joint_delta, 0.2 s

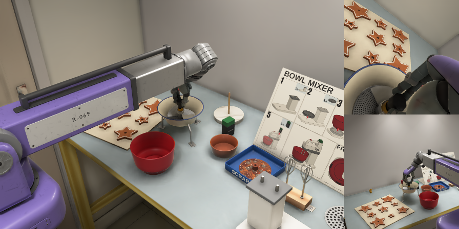R joints 7 89 144 37 -87 -88, 676 40 989, 0 0 -100, 18 98 1, 19, tips 15 29 122, 24 63 123, 6 64 123, -9 31 76, -18 31 68. Torso joints 698. Base. Camera -107 -759 1683, 57 61 -56, 71 -71 -5

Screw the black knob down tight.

R500500495499515520485t502517495i498491498m500491497r500499496l502500496 B500500500
